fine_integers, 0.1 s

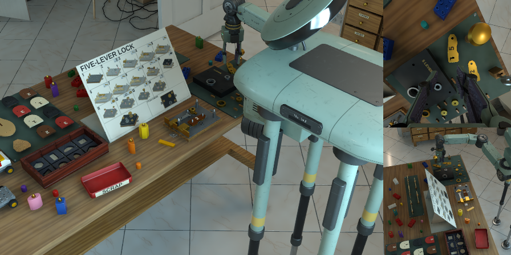R 683 -363 893, 0 0 -100, -56 -83 0, 42. Base. Camera -488 1015 1960, 56 -54 -63, -70 -71 0
68339,-36278,89333,30047,-9144,79,4169,0,0,0

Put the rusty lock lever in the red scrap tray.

66370,-30997,89633,29321,-11359,-44,4170,-3,-10,0
